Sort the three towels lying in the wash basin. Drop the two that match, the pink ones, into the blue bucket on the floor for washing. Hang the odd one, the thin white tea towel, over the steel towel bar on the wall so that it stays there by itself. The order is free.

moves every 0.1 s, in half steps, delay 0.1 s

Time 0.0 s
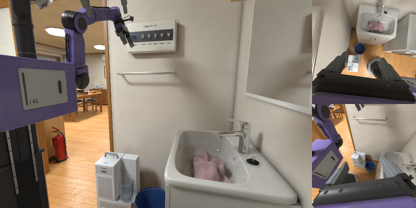C509 R464449375498550587599487510094e386444311 L457446510542590490473502404094e402432447

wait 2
L507502498
L518506497501502498500
L536510495501506498500
L552516492503508497500e512502505
L569520488504510495500e515502505
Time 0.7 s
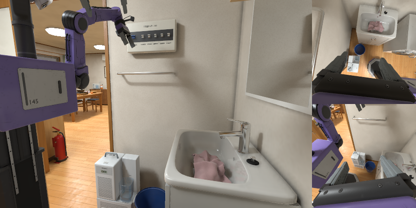C509 R464449375498550587599487510094e386444311 L459446510543590490472502404094e404432447

L583528484505512494500e517502504
L598534479504514493500e523504504
L610544474505518491500e529506506
L622552466506520490500e533508505
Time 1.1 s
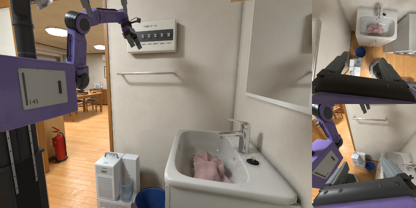C509 R464449375498550587599487510094e386444311 L472450507544589489466505406094e406433448

L633560460508522488500e536510505
L641570450509522487500e539510504
L648580443510524485500e540512506
L651590433512524484500e541516504
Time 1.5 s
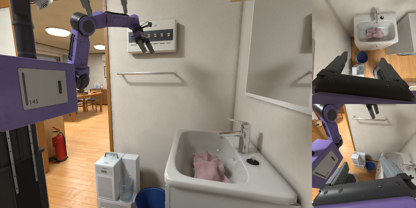C509 R464449375498550587599487510094e386444311 L493460501547587487455511411094e412434449

L652598423511526481500e544518504
L651608412513528479500e547520504
L648614400513528476500e547522504
L641620387514528475500e547524504
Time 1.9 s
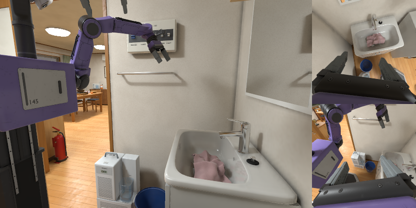C509 R464449375498550587599487510094e386444311 L518475490553583485444521420094e420437450

L632622376514526472500e546526505
L621622364515526471500e546528505
L608620355515524468500e546530505
L593616348513522466500e546532505
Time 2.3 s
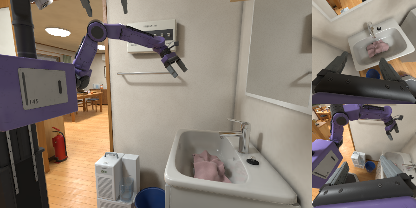C509 R464449375498550587599487510094e386444311 L540495470561577482437535431094e428441451

L577608342513520466500e544534507
L560596340512516465500e543534508
L544582340512512465500e542536510
L527568344510506467500
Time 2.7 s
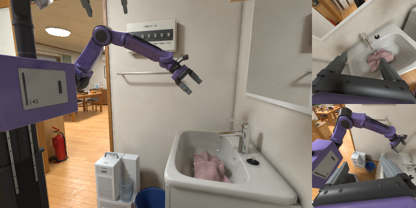C509 R464450375498550587599487510094e386444311 L554514445572566480437551442094e436447451

L512554349510502467500
L499538358508496470500e541538517
L487524369508490473500e541538523
L475510385506484478500e538540520
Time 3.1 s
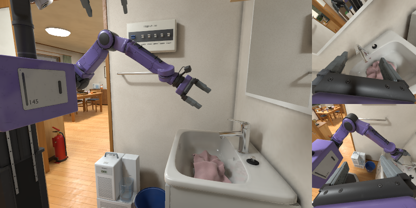C509 R464449375498550587599487510094e386444311 L558524420583553482446566447094e442453452

L465504400503478484500e538544520
L454500415498474493500e537548524
L447500433492472503500e540552530
L444502451487472515500e540556540
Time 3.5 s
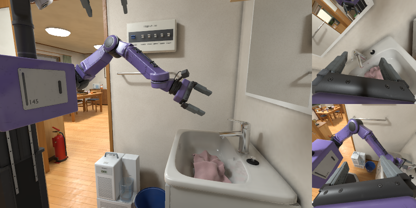C509 R464449375498550587599487510094e386444311 L553525402589545492459572444094e449460455

L448504471480474523500e540560548
L457504489475476529500e538566557
L467502508470476532500e534568564
L478496526468476533500e529570567
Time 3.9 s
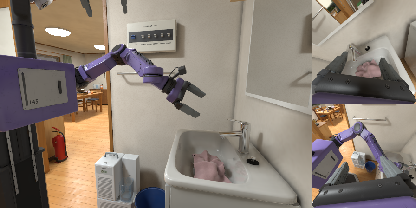C509 R464449375498550587599487510094e386444311 L544526396584554501462562431094e455469462

L487492542468476533500e522568569
L494486559470478532500e516562567
L499484571469478529500e509560569
L503482579471478528500e505556565
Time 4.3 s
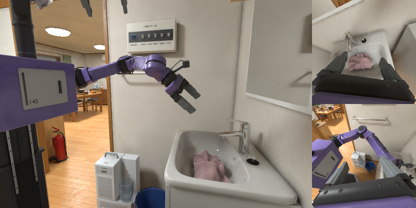C509 R464449375498550587599487510094e386443311 L541525401572569501462541417094e459480474

L505484586474478527500e500554561
L506484590476478524500e497548556
L505486592479480521500e495544551
L503486588480482520500e489538552
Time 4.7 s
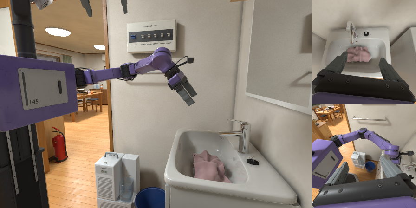C509 R464449375498550587599487510094e386444311 L541522415561579497468521408094e460489484

L502488584483484517500e489532546
L500488579484484515500e487526542
L501492572487486512500e491526532
L499492562489488512500e489522528
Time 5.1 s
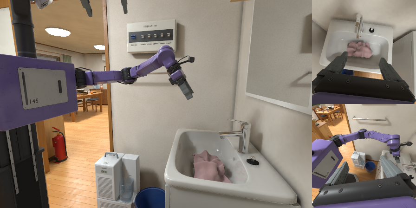C509 R464449375498550587599487510094e386443310 L542520429553585494476508403094e458495492

L498494551492492509500e493518520
L499494541495494506500
L499496528496496505500
L498498517
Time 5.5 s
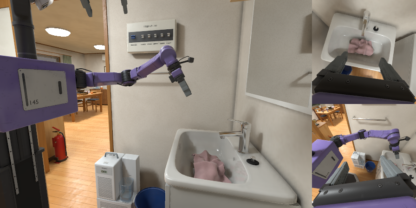C509 R464450375498550587599487510094e386444311 L542519438548587492481501402094e456498496

L499498507499498502500
hold
hold
R500502500 L500502500
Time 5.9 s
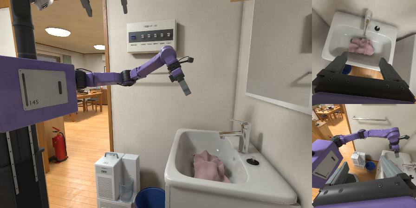C509 R464449375498550587599487510094e386444311 L542518441548588492482500402094e456498498

R500508500 L500508500
R500518500e498514499 L500520500e500522500
R500532500e498530499 L500534500e500538500
R500546500e498546499 L500546500e500552500
R500558500e498554499 L500558500e499556502
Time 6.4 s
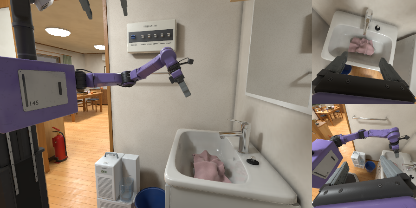C509 R464452375498550587599487510094e386446311 L541521441548588491482500402094e456501498

R500566500e497556497 L500566500e499560502
R500564500e498556499 L500564500e499560502
R500558500e498556499 L500558500e500558500
R498554499e500556500 L500554500e500554500
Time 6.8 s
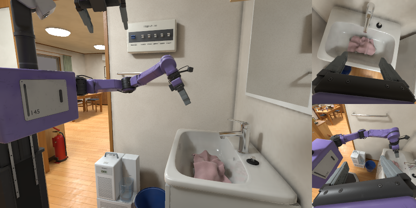C509 R464462375498550587599487510094e385455310 L542531441548588492482500402094e456510498

R498558499e498556499 L498558499e499556502
R498556499e500556500 L498556499e500556500
R500556500e500556500 L500556500e500558500
R499554502e500556500 L500554500e500556500
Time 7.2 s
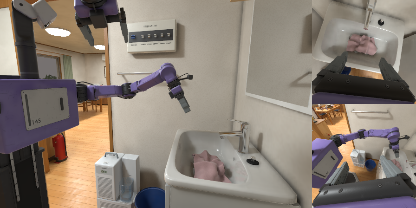C509 R464472375498550587599487510094e385464310 L541541441548588492482500402094e456520498

R499552502e500556500 L500552500e500554500
R499554502e500556500 L500552500e500554500
R500556500e500556500 L500556500e500556500
R500556500e500556500 L500556500e500556500
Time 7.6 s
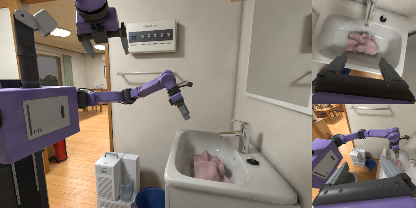C509 R464480375498550587599487510094e385473310 L542549441548588492482500402094e456529498

R500556500e500556500 L500558500e499556502
R500554500e500556500 L500554500e500556500
R500554500e500556500 L500554500e500556500
R500554500e500554500 L498554499e500556500
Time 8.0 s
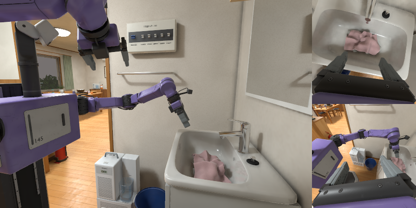C509 R464490375498550587599487510094e385482310 L542559441548588492482500402094e456538498

R500552500e500554500 L498552499e500552500
R500544500e502552504 L500542500e500548500
R498530499e502542504 L500530500e501538498
R498516499
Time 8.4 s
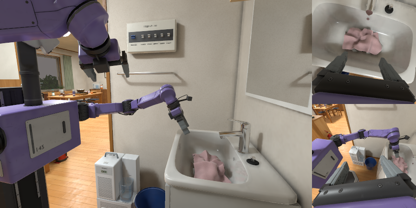C509 R464498375498550587599487510094e386491310 L542567441548588492482500402094e456547498

hold
hold
hold
hold
L512518511500498500466
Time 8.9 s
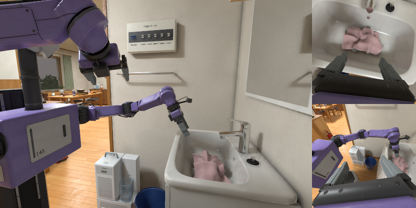C509 R464500375498550587599487510094e386494311 L542569440548588492482500402094e456549497

L527538521500496500500
L548566536500492503500
L564588545500490503500
L575602554500488503500
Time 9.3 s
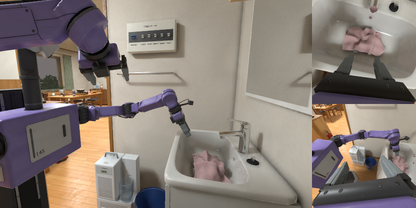C509 R463500375498550587599487510094e386494311 L545574443547588492484500401060e456551497

L576608553500490503500
L567610545500492503500
L556612533500494500500
R500500500 L541616520
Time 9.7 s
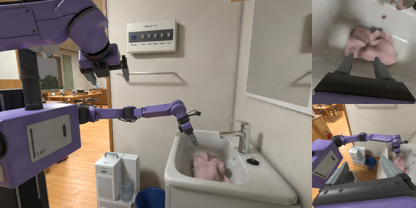C509 R464500375498550587599487510094e386494311 L557591451545589495490500401060e458556491

L529614509501496498500
L517598502
L513576498
L507546498
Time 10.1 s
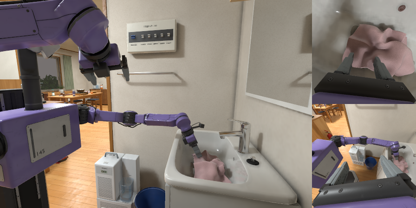C509 R464500375498550587599487510094e386494311 L563609454545589496492500400060e459563485

hold
hold
hold
hold
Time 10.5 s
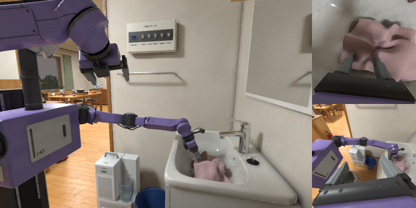C509 R464500375498550587599487510094e386494311 L564615454545589497492500400060e459565483

hold
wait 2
L500504500
L500508500
L500514500
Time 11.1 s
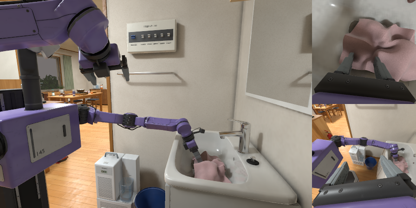C509 R464500375498550587599487510094e386494311 L564615454546589497492500400060e459565483

L500516500
L500516500
L500516500
L500516500
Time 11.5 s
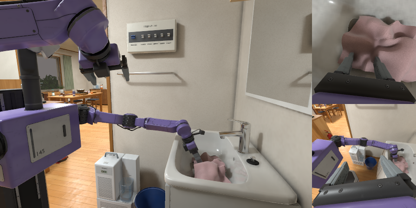C509 R464500375498550587599487510094e386494311 L564617454546589497492500400060e459566483

L500516500
L500516500
L500516500
L500516500
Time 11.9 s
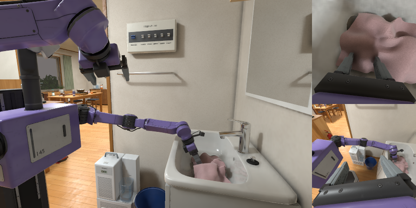C509 R464500375498550587599487510094e386494311 L564620454546589497492500400060e459567482

L500516500
L500518500
L500520500
L500500500
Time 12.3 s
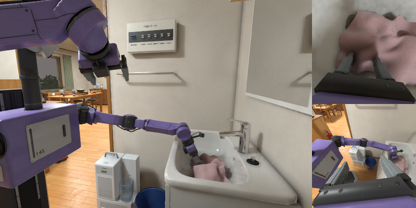C509 R463500375498550587599487510094e386494311 L564621453546589497492500400060e459568482

hold
L502498501
hold
hold
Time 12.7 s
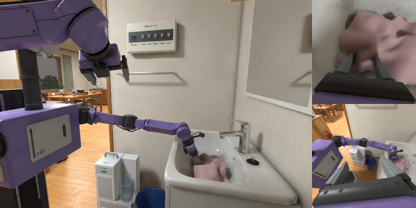C509 R464500375498550587599487510094e386494311 L564621453546589497492500400060e459567482

hold
L500506500
L500508500
hold
hold
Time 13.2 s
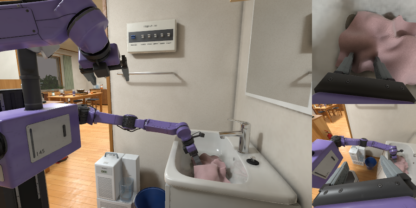C509 R464500375498550587599487510094e386494311 L564621453546589497492500400060e459567482

hold
L502506501499500502490
L502506501499500502490
L502506501499500502490
L500506500500500500490
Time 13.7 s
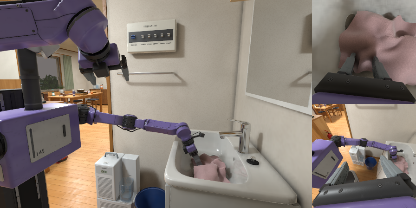C509 R463500375498550587599487510094e386494311 L564621454546589496492500400051e459567482

L500506500500500500490
L500506500500500500490
L500506500500500500490
L500506500500500500490
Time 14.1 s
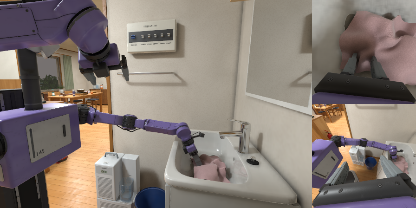C509 R463500375498550587599487510094e386494311 L564621454546589496492500400041e459567482

L500506500500500500490
L500506500499500502490
L500506500499500502490
hold
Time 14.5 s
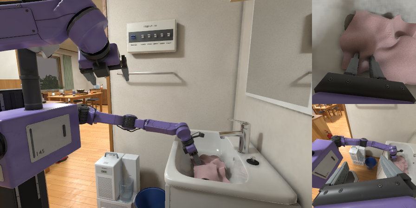C509 R463500375498550587599487510094e386494311 L564621454546589496492500400032e459568482

hold
hold
L500504500500500500490
L500504500500500500490
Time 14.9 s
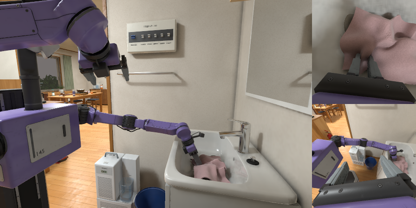C509 R463500375498550587599487510094e386494311 L564621454546589496492500400017e459567482

L500506500500500500492
L502506501500500500492
L502506501500500500493
L502506501500500503493
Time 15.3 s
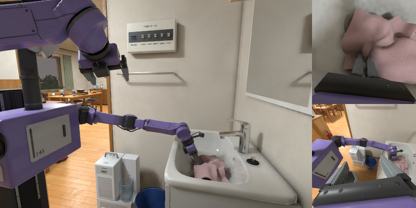C509 R463500375498550587599487510094e386494311 L564621453546589496492500400011e459568482

L502508501500500503494
L502508501502500501495
L500508503500500500495
hold
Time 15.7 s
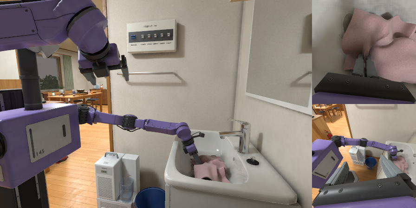C509 R463500375498550587599487510094e386494311 L564621453546589496492500400010e459567482

hold
hold
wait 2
L497486503
L495462503
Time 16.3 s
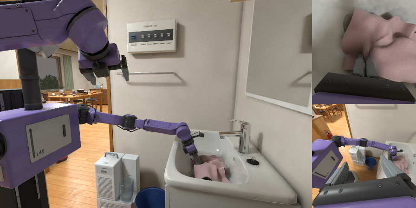C509 R463500375498550587599487510094e386494311 L563621453546589496492499400010e459568482

L489424504
L486394501501500498500
L480374501
L477368502
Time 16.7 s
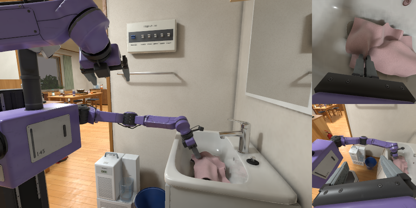C509 R464500375497550587599487510094e386494311 L562609454546589496492500400009e459564487

L476366503501500498500
L476368503
L473368503500500497500e496452523
L472368502498500496500
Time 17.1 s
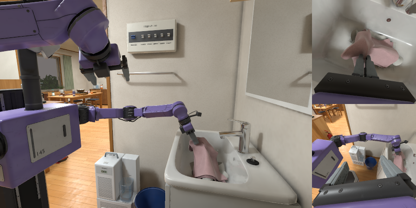C509 R464500375498550587599487510094e386494311 L558588454547588497492501400009e458555492

L469368502500500494500
L469366502500500494500
L468368504500500494500
L466368502500500494500
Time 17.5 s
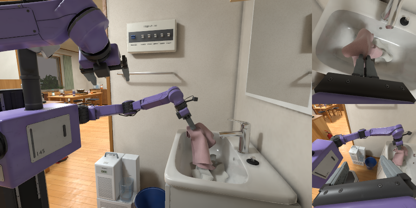C509 R464500375498550587599487510094e386494311 L553566455550587496492501400009e457547495

L467370501500500494500
L469374502500500494500
L475390502500500494500
L477414502
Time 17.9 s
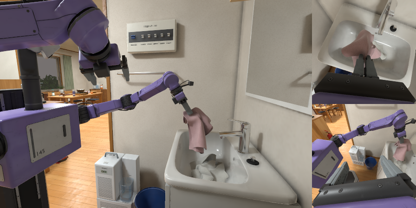C509 R464500375498550587599487510094e386494311 L548545455553585496492500400009e455537496

L486448501
hold
hold
hold
